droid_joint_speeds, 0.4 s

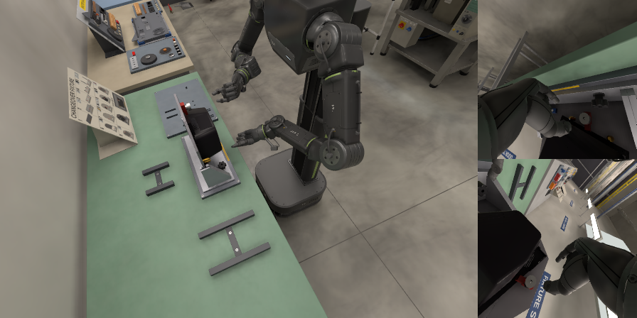R joints 17 27 -67 136 -43 -46 -24, 403 42 1177, 100 0 0, 0 99 12, 26, tips 13 13 104, 12 66 105, 6 36 62, -8 34 55, -18 33 50. L joints 20 49 -86 120 -47 -54 -47, 389 113 961, 100 0 8, -6 59 80, 26, tips 13 -13 104, 13 -66 105, 5 -37 62, -8 -34 55, -18 -34 49. Torso joints 891. Base. Camera 522 691 1701, -13 -56 -82, -92 38 -11

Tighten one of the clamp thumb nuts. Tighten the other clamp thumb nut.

[0.00, 0.00, 0.00, 0.00, 0.00, 0.00, 0.00, 0.68, 0.000, 0.000, 0.000, 0.000, 0.000, 0.000, 0.000, 0.000, 0.000, 0.000, 0.000, 0.000, 0.000, 0.000, 0.000, -0.06, 0.02, -0.03, 0.06, -0.04, -0.06, -0.05, 0.68, 0.000, 0.000, 0.000, 0.000, 0.000, 0.000, 0.000, 0.000, 0.000, 0.000, 0.000, 0.000, 0.001, 0.002, 0.003, 0.000, 0.000, 0.000, 0.000]
